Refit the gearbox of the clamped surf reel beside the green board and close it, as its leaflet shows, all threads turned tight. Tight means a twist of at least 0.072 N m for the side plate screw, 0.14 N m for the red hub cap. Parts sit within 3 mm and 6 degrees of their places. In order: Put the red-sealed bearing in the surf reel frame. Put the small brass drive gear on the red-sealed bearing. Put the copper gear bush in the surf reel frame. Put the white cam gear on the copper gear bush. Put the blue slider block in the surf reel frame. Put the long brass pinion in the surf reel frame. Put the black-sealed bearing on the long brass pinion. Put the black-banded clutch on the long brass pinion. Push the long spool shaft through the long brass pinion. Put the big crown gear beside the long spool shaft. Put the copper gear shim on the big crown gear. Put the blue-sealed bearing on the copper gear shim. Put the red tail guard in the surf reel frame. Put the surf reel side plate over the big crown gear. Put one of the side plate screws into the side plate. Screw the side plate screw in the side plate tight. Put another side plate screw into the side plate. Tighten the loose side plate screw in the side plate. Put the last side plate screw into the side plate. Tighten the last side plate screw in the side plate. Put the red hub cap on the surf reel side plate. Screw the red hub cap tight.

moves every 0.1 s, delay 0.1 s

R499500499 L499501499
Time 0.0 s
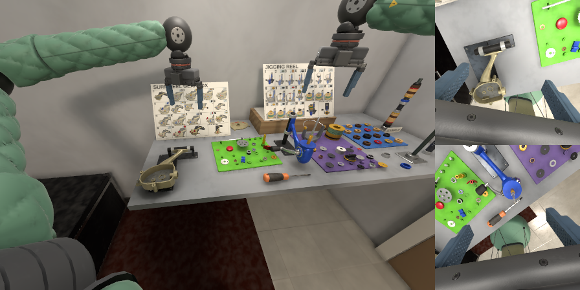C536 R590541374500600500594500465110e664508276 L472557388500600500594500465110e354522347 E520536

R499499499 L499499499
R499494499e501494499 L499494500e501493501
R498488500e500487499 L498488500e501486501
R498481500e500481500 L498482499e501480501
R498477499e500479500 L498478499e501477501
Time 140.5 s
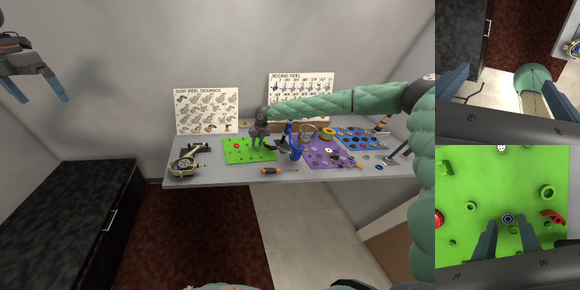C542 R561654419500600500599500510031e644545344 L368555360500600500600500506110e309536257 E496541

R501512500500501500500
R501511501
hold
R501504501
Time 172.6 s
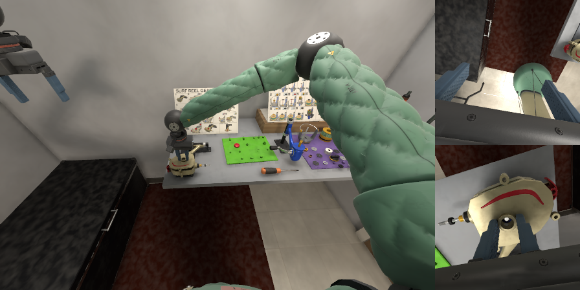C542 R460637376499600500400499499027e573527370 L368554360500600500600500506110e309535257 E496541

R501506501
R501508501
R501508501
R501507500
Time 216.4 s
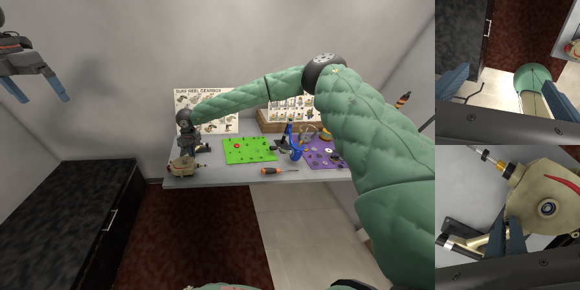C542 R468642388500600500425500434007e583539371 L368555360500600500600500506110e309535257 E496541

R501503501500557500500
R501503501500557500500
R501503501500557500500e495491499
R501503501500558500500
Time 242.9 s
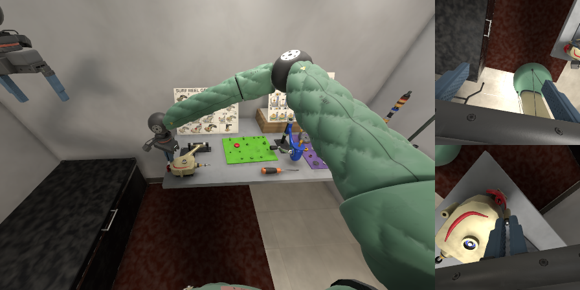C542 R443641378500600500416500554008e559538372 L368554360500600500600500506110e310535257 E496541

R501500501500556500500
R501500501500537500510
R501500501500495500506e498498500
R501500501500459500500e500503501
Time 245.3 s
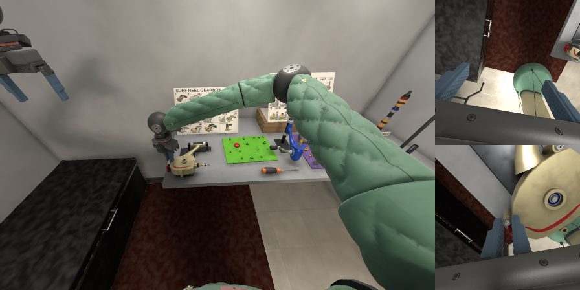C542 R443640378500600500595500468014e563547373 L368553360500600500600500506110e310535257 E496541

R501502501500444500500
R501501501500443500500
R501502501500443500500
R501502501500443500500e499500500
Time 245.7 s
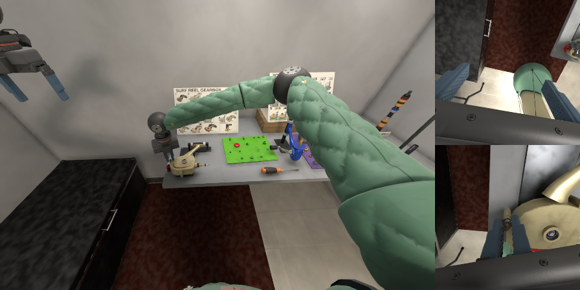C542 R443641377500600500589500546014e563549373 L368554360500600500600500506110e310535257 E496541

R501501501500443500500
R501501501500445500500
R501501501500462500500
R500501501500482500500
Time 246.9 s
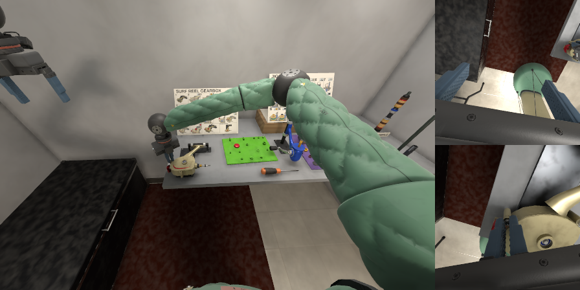C542 R443642377500600500586500551008e563550373 L369555360500600500600500506110e310535257 E496541

R501501502500558501500
R501501502500556501500e498494499
R501501502500556500500
R501501502500556500500
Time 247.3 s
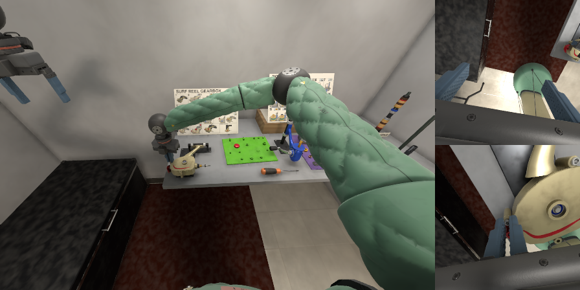C542 R443641378500600500596500472008e563548374 L369554360500600500600500506110e309534257 E496541

R501501501500556500500
R501501501500557500500
R501501501500558500500e496490499
R502501501500556500500
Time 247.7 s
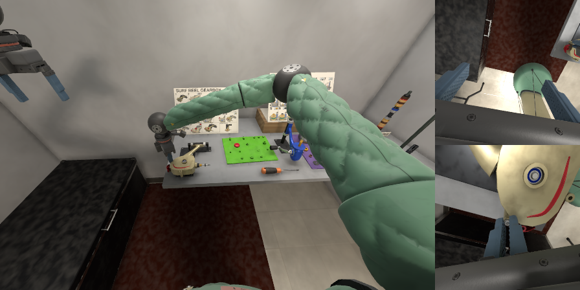C542 R443641377500600500545500411008e563547373 L369554360500600500600500506110e310535257 E496541

R502501501500556500500
R502501501500556499500
R502501501500556499500
R502501501500556500500e495490499
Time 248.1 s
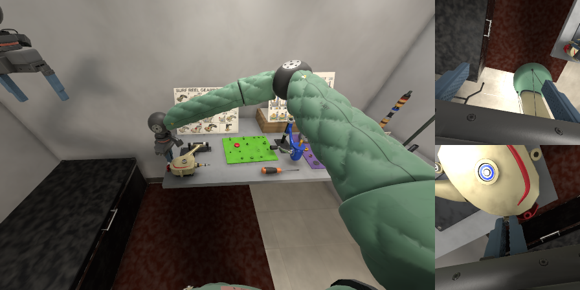C542 R443641378500600500467500406008e562544373 L369553360500600500600500506110e310535257 E496541

R502501501500556500500
R502501501499557500500
R501501500499557499500
R501501500499557499500
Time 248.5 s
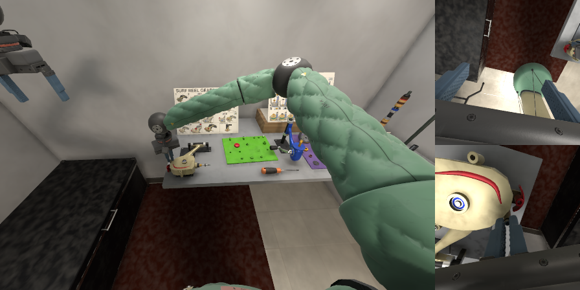C542 R443641378499600500409499459008e561542373 L369554360500600500600500506110e310535257 E496541

R501501500500556500500e493489499
R501501500500556500500
R501501500500556500500
R501501500499556500500e493489498
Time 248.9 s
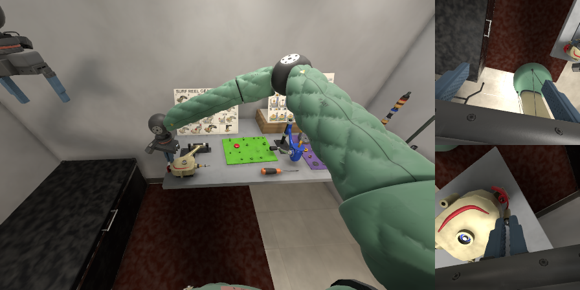C542 R443643378500600500407499538008e560540372 L369555360500600500600500506110e310535257 E496541

R501501500499556500500
R501501500499556500500
R501501501500536500510
R501501501500495500506
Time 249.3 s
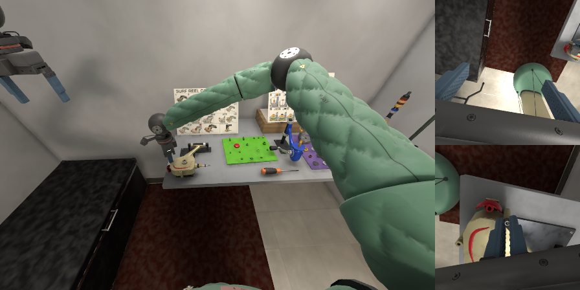C542 R443642378500600500461500592008e558536372 L369555360500600500600500506110e310535257 E496541

R501501501499460500500
R501502501499445500500
R500502501500444500500e500507501
R501502501500443500500
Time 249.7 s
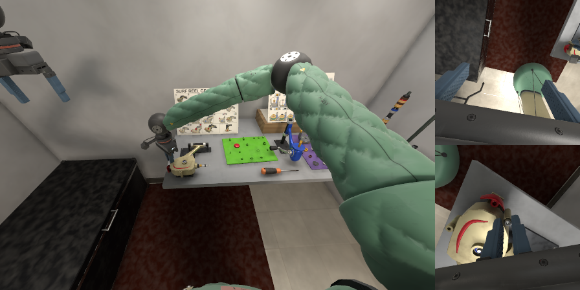C542 R443642378500600500419500559014e559539372 L369555360500600500600500506110e310535257 E496541

R501502501500443500500
R501501501500444500500e500503500
R501501501500444501500
R501501501500444501500
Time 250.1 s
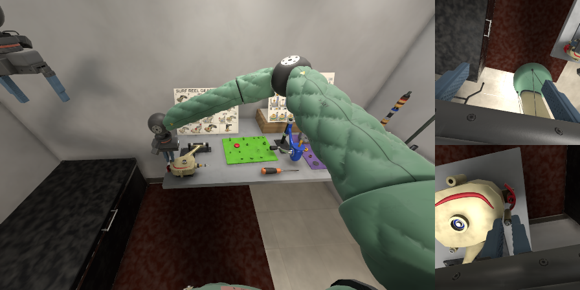C542 R443641377500600500402500482014e560541373 L369554360500600500600500506110e310535257 E496541

R501502501500442500500
R500502501500442500500e498504501
R500502501500444500500
R501501501500444500500
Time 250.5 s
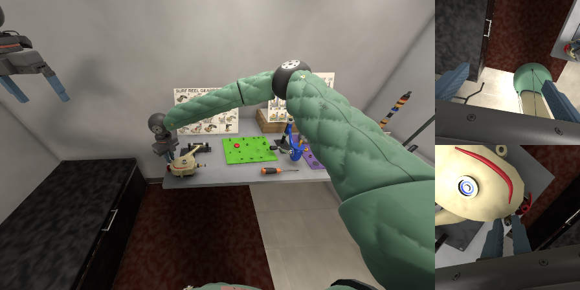C542 R443643378500600500446500416014e561545373 L369555360500600500600500506110e310536257 E496541

R501502501500443500500
R501501501500444500500e500503500
R501502501500443500500
R501501501500444500500e499502500
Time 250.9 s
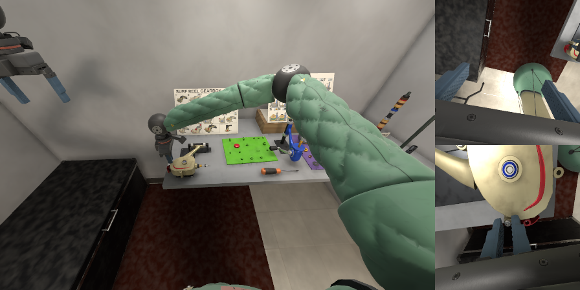C542 R443642378500600500523500403014e562547373 L369555360500600500600500506110e309535257 E496541

R500501501499443500500
R500501501499443500500e499501500
R501502501500443500500
R501501501500443501500
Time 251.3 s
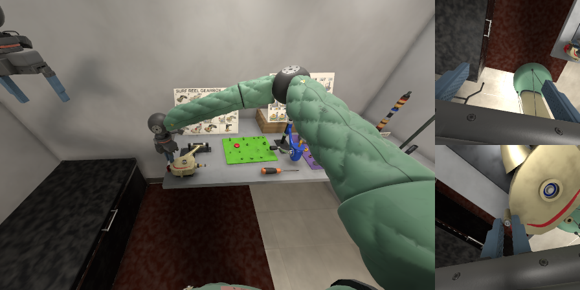C542 R443642378500600500586500449014e562548373 L368554360500600500600500506110e310535257 E496541

R501502500500442500500
R501502501500444500500e498500500
R501502501500443500500
R501501502500444500500
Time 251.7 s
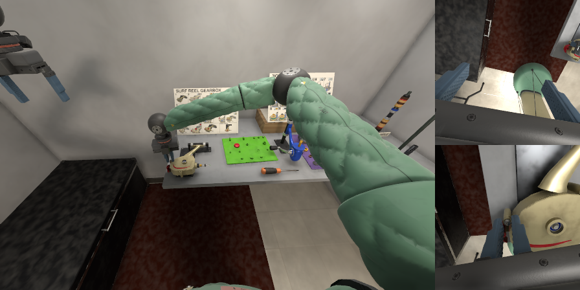C542 R443642377500600500596500528014e563549373 L369554360500600500600500506110e310535257 E496541

R501501501500443500500
R501501501500444500500e498500500
R501502501500445500500
R501502501500461500500
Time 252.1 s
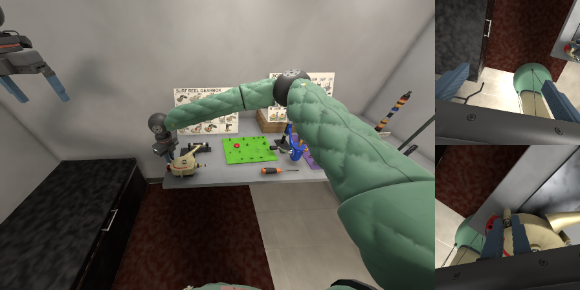C542 R443642378500600500546500589014e564551373 L368554360500600500600500506110e310535257 E496541

R501501501500483500500
hold
hold
R500502501500523500486
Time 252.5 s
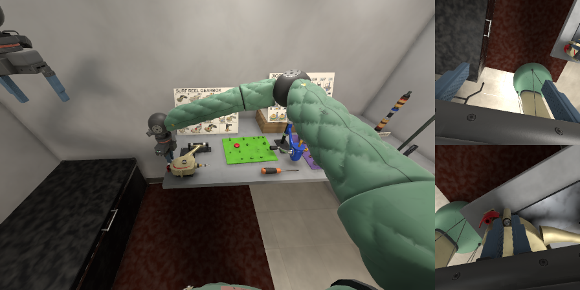C542 R443642378500600500523500597014e564551373 L368554360500600500600500506110e310535257 E496541

R500502501500545500500e496496500
R500502501499555500500
R501501501499557500500e497495500
R501501501500556500500
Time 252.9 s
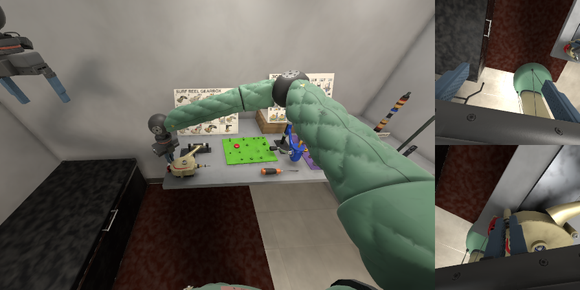C542 R443643378500600500574500567008e563551374 L369555360500600500600500506110e310535257 E496541

R501501501500557500500
R501501501500556500500e497493499
R501501501500556500500
R501501501500557500500
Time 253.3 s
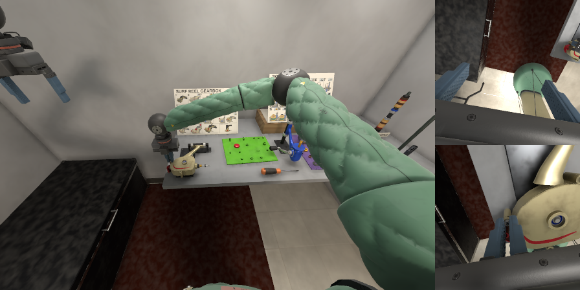C542 R443641378500600500600500493008e563549373 L368554360500600500600500506110e309534257 E496541

R501501501500557500500
R501501501500557500500
R501501501500557500500e496493500
R501501501500557500500
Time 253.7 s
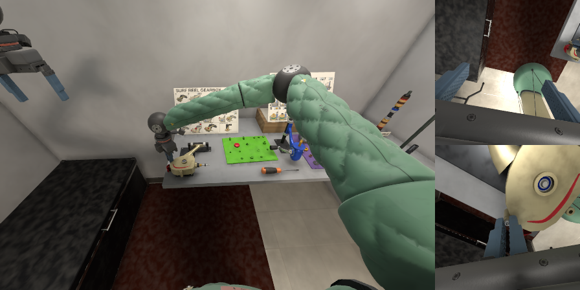C542 R443641378500600500564500423008e563547373 L369554360500600500600500506110e310535257 E496541

R501501501500557500500
R501501501500556500500e496493499
R501501501500557500500
R501501501500557500500
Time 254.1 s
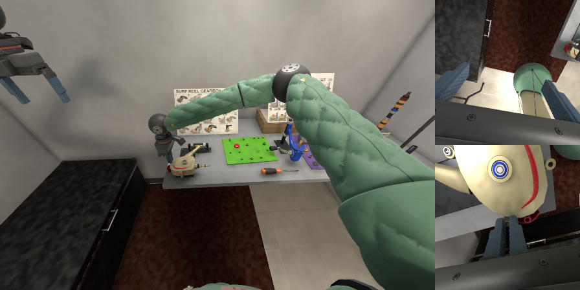C542 R443642378500600500487500401008e562546373 L369555360500600500600500506110e309535257 E496541

R501501501500556500500e495491499
R501501501500557500500
R501501501500557500500
R501501501500557499500
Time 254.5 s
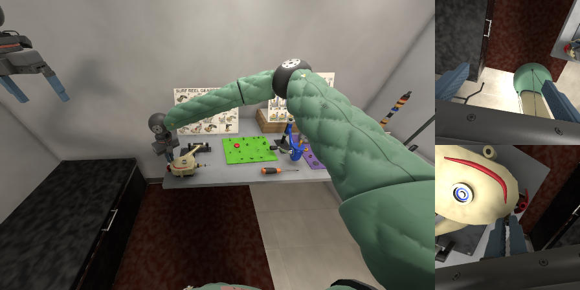C542 R443642378499600500419499441008e561543373 L369554360500600500600500506110e310535257 E496541

R501501501500556499500e493491499
R501501501500557500500
R501501501500557500500e494487498
R501501501500557500500
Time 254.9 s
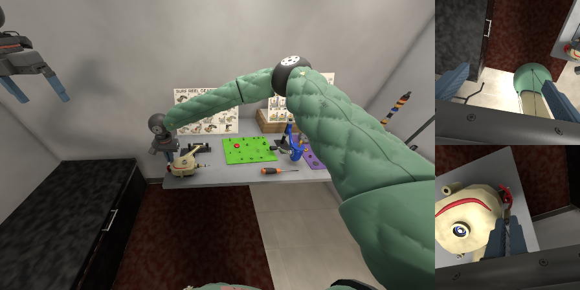C542 R443642378500600500402500517008e560541373 L369555360500600500600500506110e310535257 E496541

R501501501500557500500
R501501501500556500500
R501501501500556500500
R501501501500536500510
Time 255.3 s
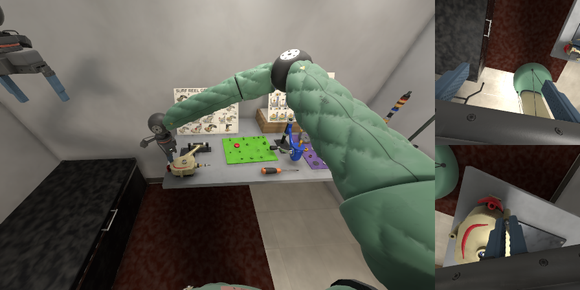C542 R443642378500600500445500584008e559537372 L369554360500600500600500506110e310535257 E496541

R501501501500492500506e499498500
R501501501500457500500
R501501501500443500500
R500502501500440500500
